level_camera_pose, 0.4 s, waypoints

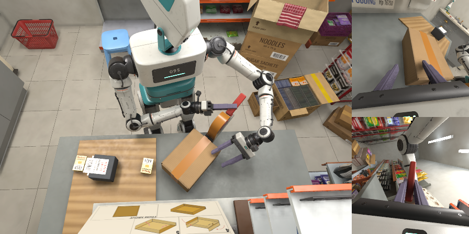R 317 916 539, 96 -27 -12, -29 -90 -32, 22. L 233 1027 296, -76 59 -27, -62 -53 58, 81. Base. Camera 1124, 1 89 46, 100 -1 0
R579729385596473488471410468022 L558757324424559473438447558081 B500500500

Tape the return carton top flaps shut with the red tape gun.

R578732379595473484469414459000 L558759324423559474439445557080
